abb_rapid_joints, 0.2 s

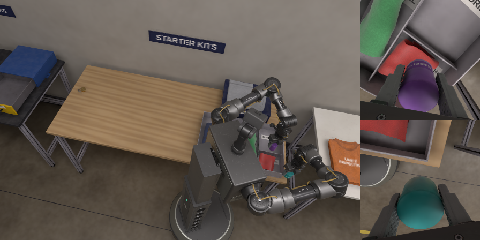R joints 102 9 -110 105 -70 7 -80, 471 -71 161, 0 0 -100, 100 -8 0, 53. L joints 104 20 -112 113 -70 6 87, 469 139 167, 0 0 -100, 100 -8 0, 45. Torso joints 768. Base. Camera -460 -525 1681, 20 55 -81, 96 -27 5
T_ROB_R: MoveAbsJ [102.4,9.0,-110.1,105.2,-69.5,7.3,-80.2], vmax, fine, tool0;
T_ROB_R: g_MoveTo 52.8;
T_ROB_L: MoveAbsJ [103.8,19.5,-111.5,112.6,-69.5,5.6,87.0], vmax, fine, tool0;
T_ROB_L: g_MoveTo 44.6;
Set_torso [768.0];
Set_base [0.0,0.0,0.0];

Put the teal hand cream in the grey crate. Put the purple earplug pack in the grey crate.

T_ROB_R: MoveAbsJ [102.5,9.0,-110.1,105.5,-69.6,7.3,-80.0], vmax, fine, tool0;
T_ROB_R: g_MoveTo 48.0;
T_ROB_L: MoveAbsJ [103.9,19.6,-111.4,112.9,-69.5,5.5,87.3], vmax, fine, tool0;
T_ROB_L: g_MoveTo 40.1;
Set_base [26.7,1.5,7.0];
